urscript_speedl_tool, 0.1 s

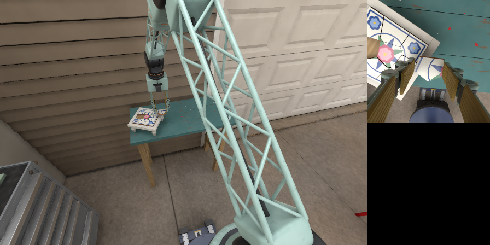R -153 649 809, 1 100 0, 97 -1 22, 61. Camera 800, 0 69 72, 100 0 0

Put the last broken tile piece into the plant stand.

speedl(in_tool([0.027, -0.266, -0.025, 0.04, -0.01, 0.26]), a=5)
rq_move(180)
